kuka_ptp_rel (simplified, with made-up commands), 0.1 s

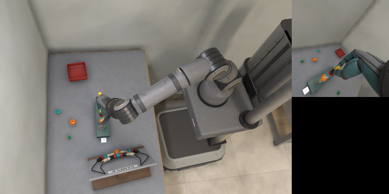R joints -17 31 -1 78 140 -69 -74, 577 46 990, 13 4 -99, 30 -95 0, 1, tips 13 29 104, 13 48 105, 5 37 58. Torso joints 510. Base. Camera 603 432 1959, -19 -38 -90, -97 22 11

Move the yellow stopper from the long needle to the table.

PTP_REL {A1 0.01, A2 -0.06, A3 0.05, A4 -0.29, A5 0.06, A6 -0.29, A7 -0.21}
GRIP(0.0)
SET_middle({middle_x 0.0, middle_y 0.1, middle_z -1.3})
